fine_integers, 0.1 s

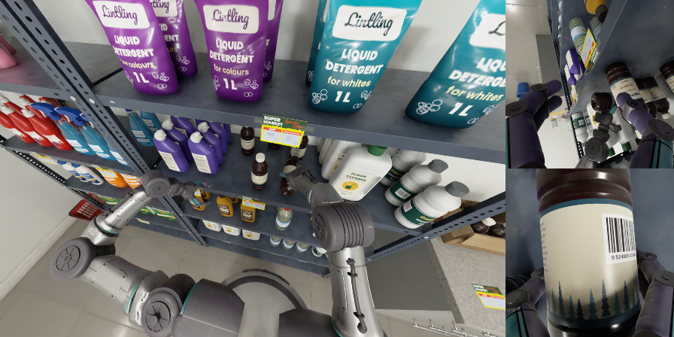R 494 -36 64, 60 9 -79, -7 -98 -16, 57, tips 0 -34 96, 8 35 97, -8 33 97. L 313 239 120, 38 -55 -74, 92 18 34, 46, tips 0 29 96, 8 -28 96, -8 -28 96. Camera 55 18 631, 61 15 -78, 23 -97 0
49446,-3617,6350,-28504,1851,-9488,5687,0,-3377,9561,760,3540,9701,-760,3341,9674,31277,23935,11997,16425,17684,-2043,4574,0,2867,9582,760,-2828,9636,-760,-2847,9612

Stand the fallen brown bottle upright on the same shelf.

49127,-3426,7804,-26654,1008,-11476,4214,0,476,8221,760,102,8912,-760,-92,8777,31240,23957,11997,16422,17684,-2039,4602,0,2937,9575,760,-2836,9630,-760,-2820,9611
